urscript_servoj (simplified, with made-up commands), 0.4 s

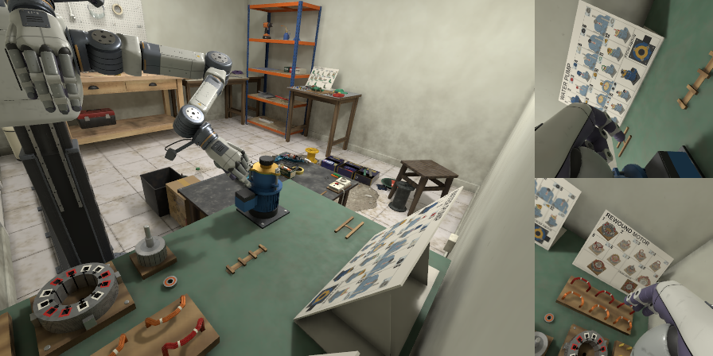R joints 141 -2 -111 103 -80 66 -79, 440 115 430, 0 0 -100, 100 0 0, 96, tips 15 -12 123, 21 106 124, 4 106 125, -13 107 122, -28 104 102. L joints 54 82 -82 124 15 -73 60, 464 462 173, 3 53 -85, -99 -11 -10, 41, tips 15 -8 124, 15 -85 125, 6 -43 74, -10 -40 66, -21 -39 59. Torso joints 746. Base. Camera 1022 130 537, -69 54 -48, 59 81 6
right: servoj([2.4689, -0.0385, -1.9394, 1.8041, -1.3997, 1.1490, -1.3805])
right: rq_move(0)
right: set_thumb([0.015, -0.012, 0.123])
right: set_index([0.021, 0.106, 0.124])
right: set_middle([0.004, 0.106, 0.125])
right: set_ring([-0.013, 0.107, 0.122])
right: set_little([-0.028, 0.104, 0.102])
left: servoj([0.9440, 1.4239, -1.4230, 2.1575, 0.2642, -1.2791, 1.0552])
left: rq_move(147)
left: set_thumb([0.015, -0.008, 0.124])
left: set_index([0.015, -0.085, 0.125])
left: set_middle([0.006, -0.043, 0.074])
left: set_ring([-0.010, -0.040, 0.066])
left: set_little([-0.021, -0.039, 0.059])
set_torso([0.746])
set_base([0.000, 0.000, 0.0000])

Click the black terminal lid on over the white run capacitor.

right: servoj([2.4684, -0.0399, -1.9399, 1.8037, -1.4002, 1.1485, -1.3797])
left: servoj([1.1193, 1.2682, -1.3863, 2.1071, 0.4134, -1.4385, 0.9299])
left: rq_move(146)
left: set_thumb([0.015, -0.009, 0.124])
left: set_ring([-0.010, -0.040, 0.065])
